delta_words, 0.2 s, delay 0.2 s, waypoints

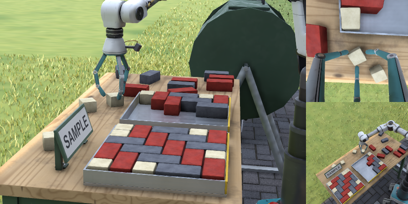R -127 477 1753, 0 100 0, -59 0 -81, 65, tips 0 -39 200, 34 19 199, -33 19 199. Base. Camera 518, 0 28 96, 100 -2 0

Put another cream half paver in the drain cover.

R down 6 tipaway 0 close 17t500510500i491495501m509495501 B500500500
